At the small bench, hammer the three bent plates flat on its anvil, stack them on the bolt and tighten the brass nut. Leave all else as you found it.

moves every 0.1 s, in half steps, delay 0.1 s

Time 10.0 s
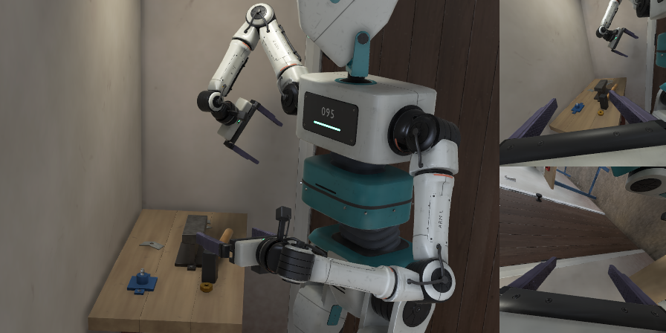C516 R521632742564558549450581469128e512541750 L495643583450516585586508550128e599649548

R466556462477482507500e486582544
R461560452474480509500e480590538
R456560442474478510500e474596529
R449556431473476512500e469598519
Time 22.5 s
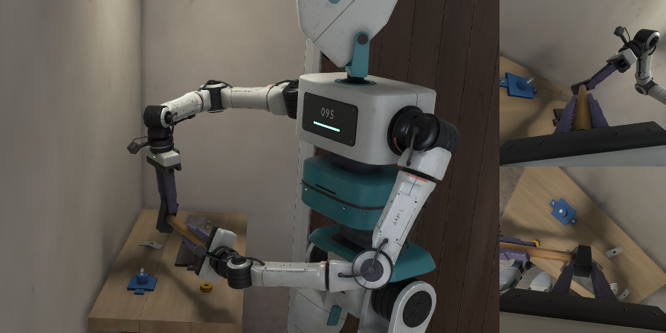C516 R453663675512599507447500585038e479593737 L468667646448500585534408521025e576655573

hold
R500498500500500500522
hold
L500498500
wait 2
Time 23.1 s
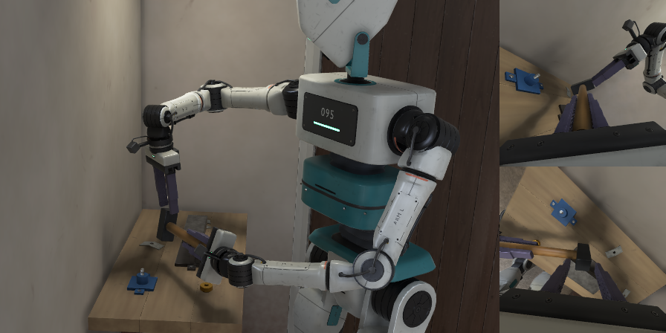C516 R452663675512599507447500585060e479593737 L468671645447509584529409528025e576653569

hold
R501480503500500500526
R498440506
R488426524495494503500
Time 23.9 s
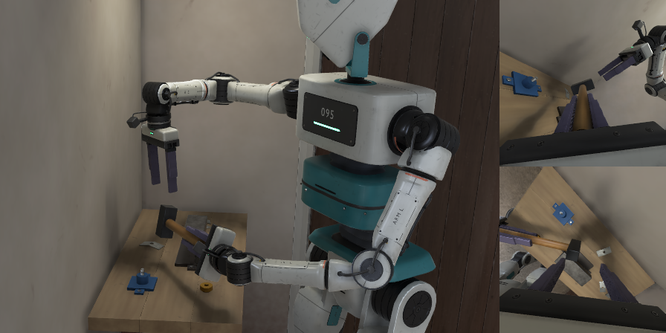C516 R445649687506600498436506577086e489587749 L468669645447506585531408526025e576654570

R457518574483474513500
R464540560483474513500
R475564538484474516500
R486580519484474518500
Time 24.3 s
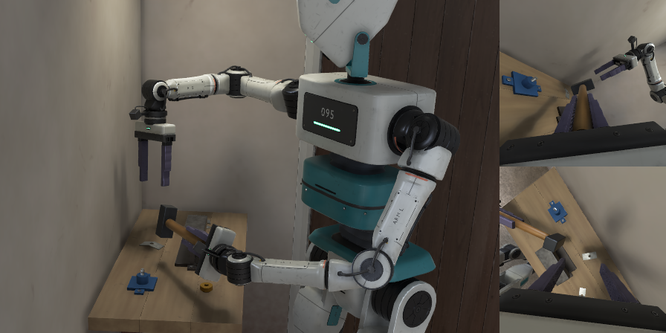C516 R437654701499599486424508564086e497584756 L468669645447506585531408526025e576654570

R494588506486474519500
R499590497486476519500
R497590495486476519500
R497590495489480515500
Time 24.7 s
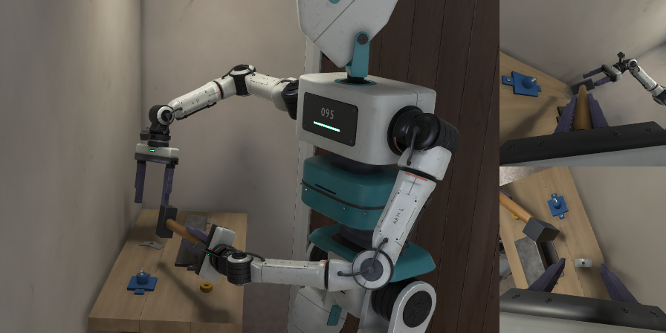C516 R435676703490596473411503545086e501583758 L468669645447506585531408526025e576654570

R499592496
R501586498499498504500
R500572500
R502548501
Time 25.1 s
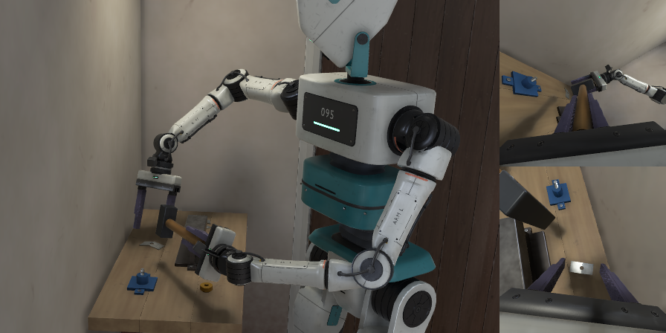C516 R435695702487594468408500538086e495589755 L468669645447506585531408526025e576654570

R502520501
hold
hold
hold
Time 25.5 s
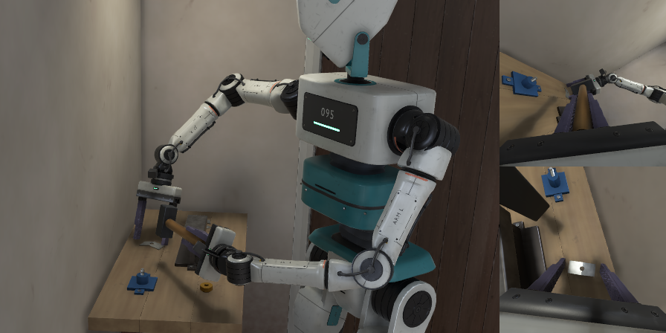C516 R435700702487594468408500539086e495590754 L468669645447506585531408526025e576654570

hold
hold
R501498498
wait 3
R502510501
R501520503500500500472
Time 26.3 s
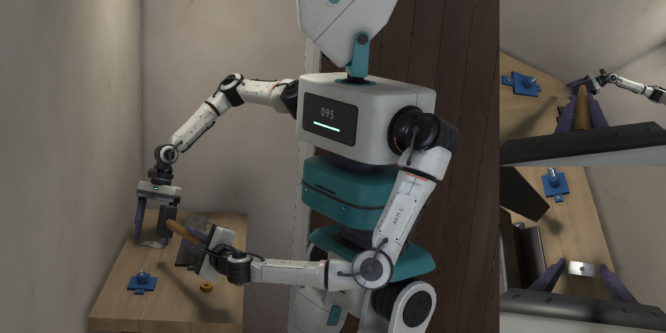C516 R435701702487594468408500539086e494590754 L468669645447506585531408526025e576654570

R501514503
hold
hold
hold
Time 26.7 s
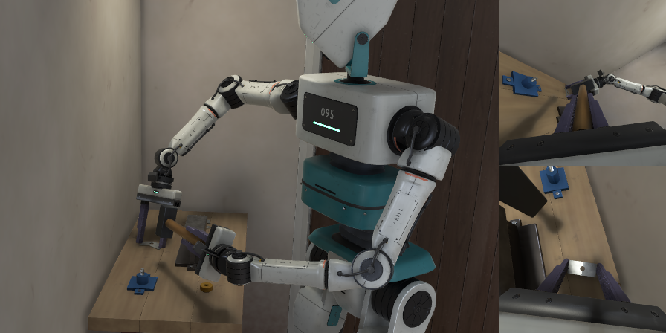C516 R435703703487594468408500539068e494591753 L468669645447506585531408526025e576654570

hold
R502454501500496500500
R503408499500488500500
R509390497500482500500
R517396493500478500500
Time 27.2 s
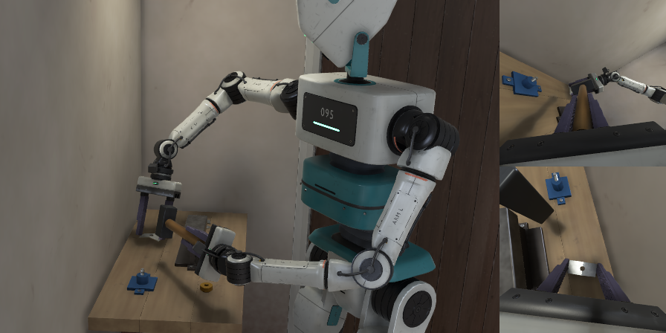C516 R435690702488594468406500533068e499585757 L468669645447506585531409526025e576654570

R541412484501476498500e535476522
R568430471501476498500e538478520
R586458460500478500500e538480519
R596482457498478499500e533484515
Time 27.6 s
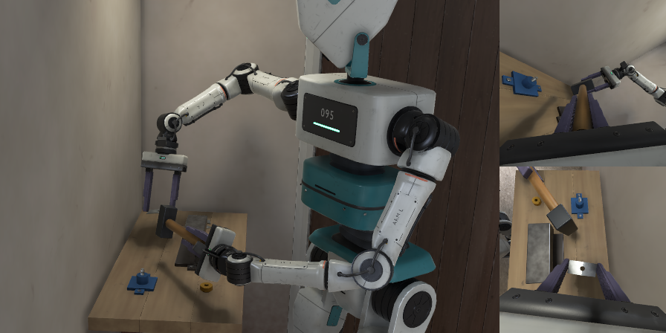C516 R446672698494594467401499516068e507579762 L468669645447506585531409526025e576653570

R600498456499476497500
R594508457498476499500
R569526469498482499500
R539536483498490499510
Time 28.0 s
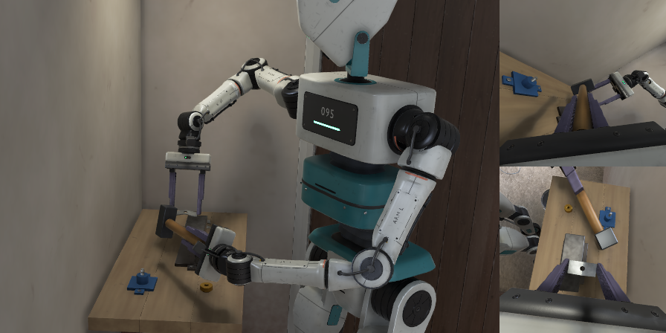C516 R466673689500594466400499499068e511577763 L468669645447506585531408526025e576653570

R517526493
hold
hold
hold
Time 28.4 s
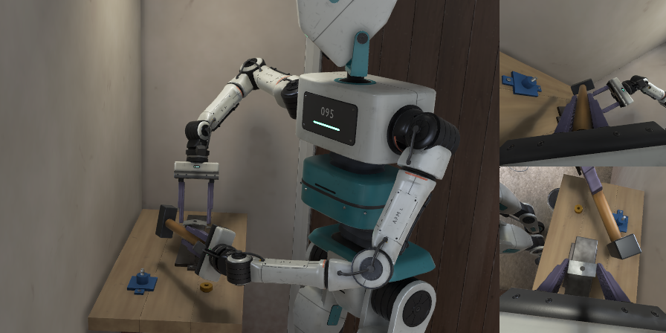C516 R470677688501594465400500496074e510578763 L468669645447506585531408526025e576653570

hold
R501500498498498499500 L507482504515502507500
R503502497484498499500 L522458517522506503500
R504504495469500498500 L536430532532510500500
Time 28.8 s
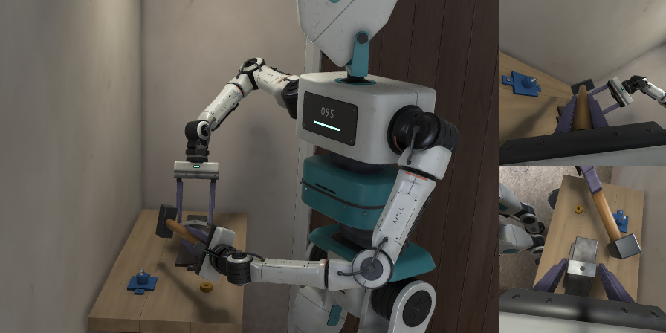C516 R470678687502593463400500495078e510577763 L469668646448505585531408524025e577654570

R501502498463502499500 L545416542536514499500
R500498500463500499500 L545412542536516499500
R498496499462500500500 L542416539535516496500
R499494497464500501500 L539420536532514498500
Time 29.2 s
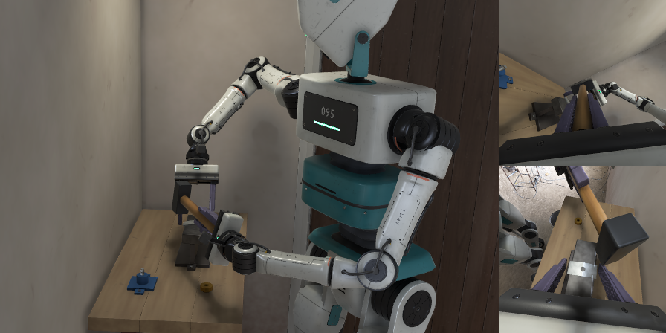C516 R470678687503579439400501496078e514578765 L478653654456493590526404505025e579654570

R501494496479500502500 L528448524525508502500
L512472508
hold
R501500498500500500480 L501488498513500504500
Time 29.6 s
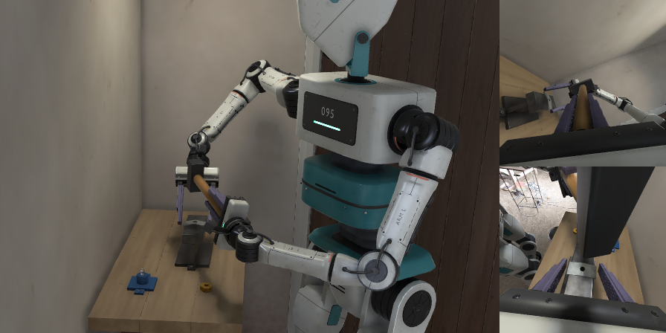C516 R470678687503571429400500496078e515580765 L482646658460487591523403496025e579655570

L505488504517502507500
L503486503518502508500
L502486501519500506500
L502486501517498505500
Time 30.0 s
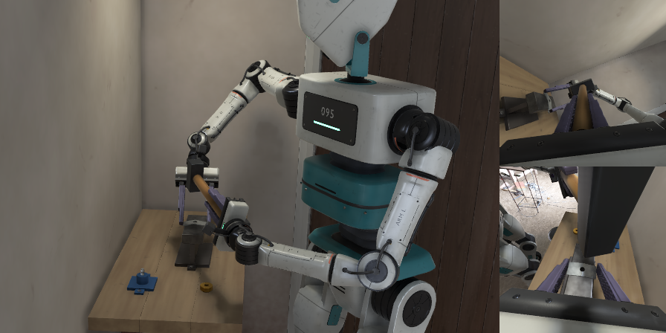C516 R470678687503571429400500496068e515580765 L482646658461484591525403493025e579655573

L504488501515500507500
L504486501
hold
hold
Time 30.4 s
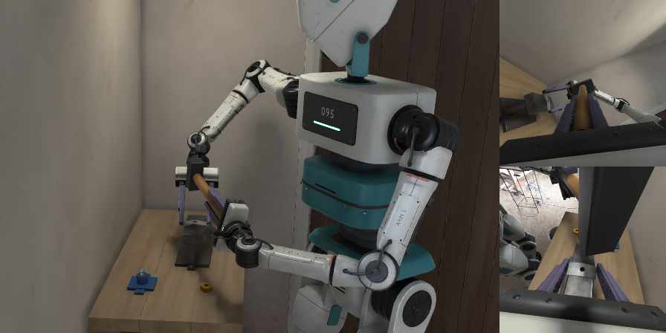C516 R470678687503571429400500496068e515580765 L482646658461482590525404492025e580656574

L504488501515500505500
hold
L501568503489500494500
L499716504447502477500
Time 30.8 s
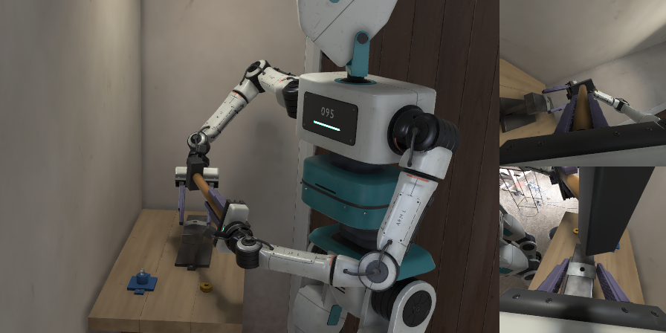C516 R470678687503571429400500496068e515580765 L482647658460482590525403492025e580655573

L501670498459500483500
L505412497531502514500
L508332496541504517500e506504494
L502342501534504519500e492496493
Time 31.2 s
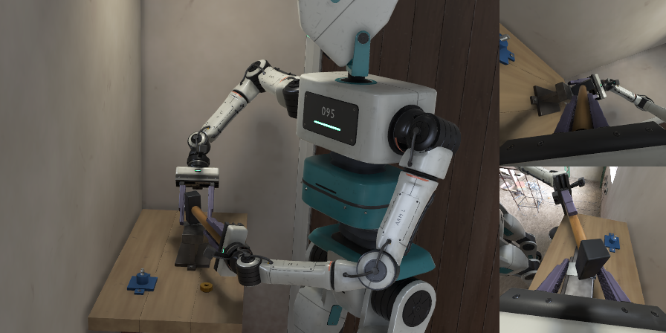C516 R470678687503570429400500496068e515580765 L482657659459486590522403495025e580656574

L501542496487502496500e496492480
L500730500438502472500e481482462
L501664496459502483500e489490482
L507412498534502517500e521516532
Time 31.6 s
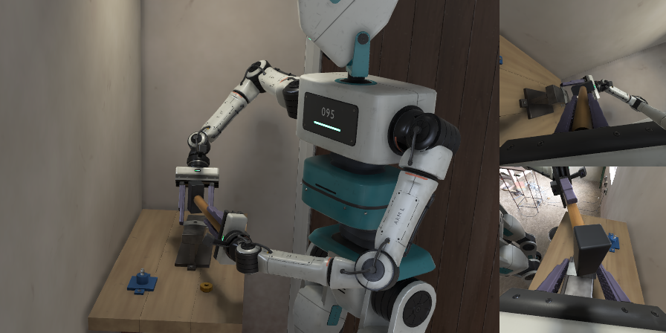C516 R469678687503571429400500496072e515580765 L481666659460504591515402511028e576653567

L504336495546498519500e526516525
L498338499536500518500e505504516
L503538499489500496500e503496490
L501730503439502474500e484484465
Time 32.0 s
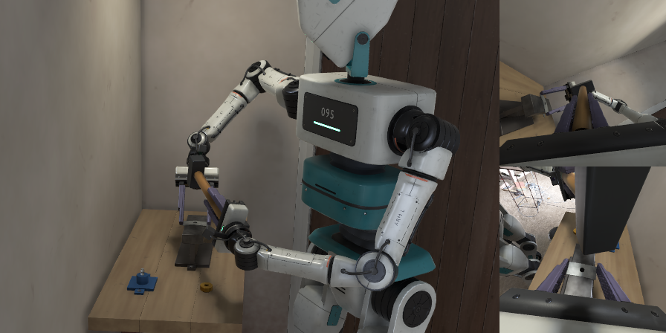C516 R470678687503571429400500496069e515580765 L482647659460480590525404490025e579655571

L501664498459502483500e488490484
L506406500535502515500e521516534
L503334497547498517500e524514524
L497338501538502520500e501502517
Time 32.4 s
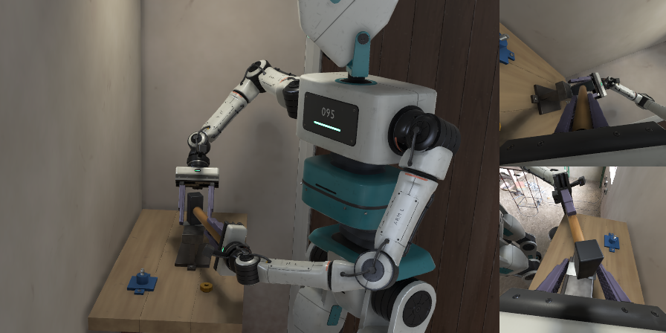C516 R470678687503570429400500496069e515580765 L482658658459488591521402496025e579655572

L503454497e505502512
Le506504506
Le505504518
hold
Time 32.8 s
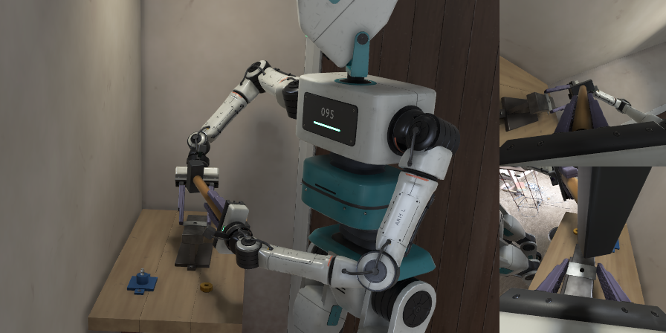C516 R470678687503571429400500496069e515580765 L481647658460483590525403493025e579655570

hold
L498640506469500486500
L497744501440500472500
L502574494488500492500
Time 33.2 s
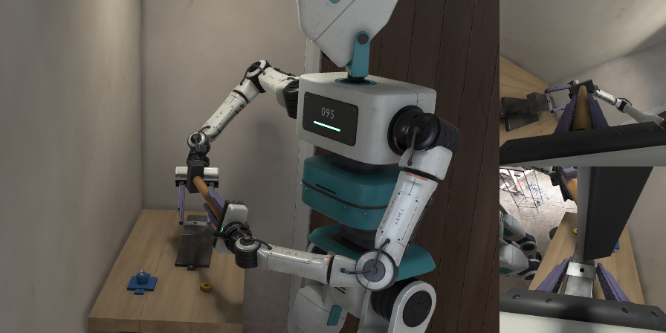C516 R470678687503571429400500496071e515580765 L481666659461501592517402509026e575653570

L497350495542494513500
L501316498543498522500
L505406497534504517500
L503640505471502485500
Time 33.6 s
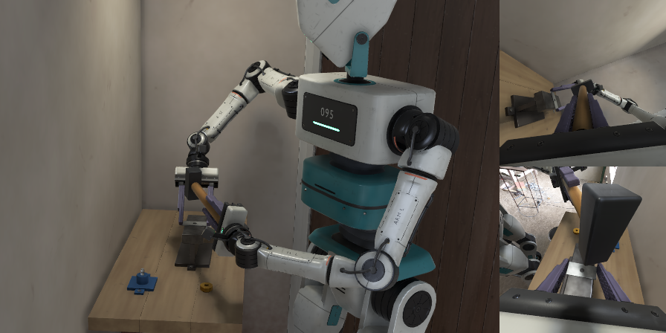C516 R470677687503571429400500496069e515580765 L481645658462479590527404489025e578655572

L496732501438498472500
L503542497497500497500
L506350502543498516500
L501312504539502521500
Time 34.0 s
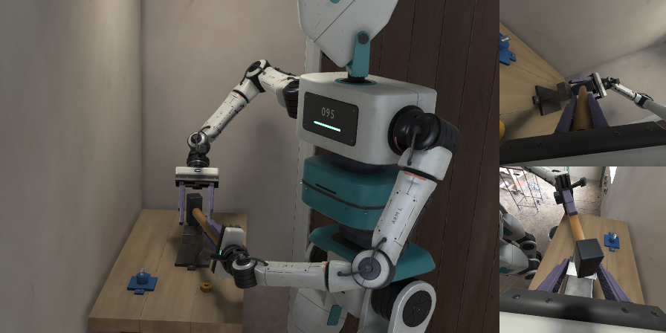C516 R470678687503571429400500496069e515580765 L481666658458497591517402505025e578654568

L503374499541504522500e499504523
Le505506510
Le506504506
hold
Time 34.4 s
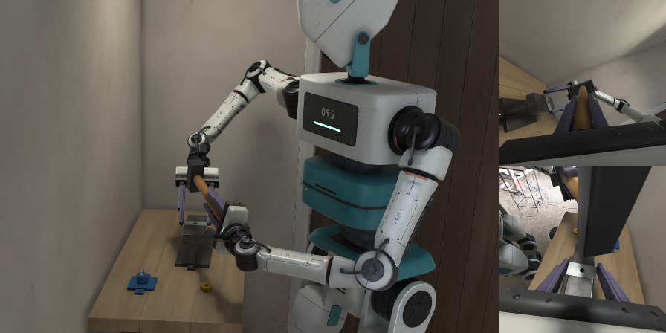C516 R469678687503571429400500496069e515580765 L480648657459484590524403493025e577653567

R502498501
R499496497 L506480496515504507500
R485478476500504500500 L517482459517510507500
R470462450500508500500 L532484420520518509500
